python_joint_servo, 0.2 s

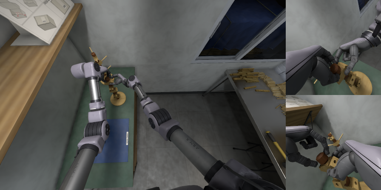R joints 47 -18 35 64 -37 -2, 697 146 335, 1 96 -28, 100 -1 0, 28, tips 15 24 124, 22 67 125, 5 67 125, -12 43 56, -28 40 51. L joints 47 -6 69 13 -83 -26, 694 162 380, 0 0 -100, -85 53 0, 31, tips 14 -23 124, 23 -70 125, 5 -69 125, -12 -43 55, -28 -40 51. Torso joints 722. Base. Camera 221 -13 964, 43 -9 -90, -21 -98 0
right.servo_j([0.825, -0.322, 0.617, 1.115, -0.638, -0.040])
right.gripper.move(0.028)
right.move_thumb(0.015, 0.024, 0.124)
right.move_index(0.022, 0.067, 0.125)
right.move_middle(0.005, 0.067, 0.125)
right.move_ring(-0.012, 0.043, 0.056)
right.move_little(-0.028, 0.040, 0.051)
left.servo_j([0.823, -0.108, 1.197, 0.222, -1.447, -0.462])
left.gripper.move(0.031)
left.move_thumb(0.014, -0.023, 0.124)
left.move_index(0.023, -0.070, 0.125)
left.move_middle(0.005, -0.069, 0.125)
left.move_ring(-0.012, -0.043, 0.055)
left.move_little(-0.028, -0.040, 0.051)
torso.move(0.722)
base.move(0.000, 0.000, 0.000)

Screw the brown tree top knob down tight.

right.servo_j([0.825, -0.322, 0.617, 1.114, -0.638, -0.039])
right.gripper.move(0.013)
right.move_thumb(0.018, 0.054, 0.114)
right.move_index(0.021, 0.051, 0.120)
right.move_middle(0.005, 0.051, 0.119)
right.move_little(-0.027, 0.040, 0.051)
left.servo_j([0.760, -0.221, 1.232, -0.192, -1.352, 0.027])
left.gripper.move(0.032)
left.move_index(0.022, -0.070, 0.125)
left.move_little(-0.027, -0.040, 0.051)
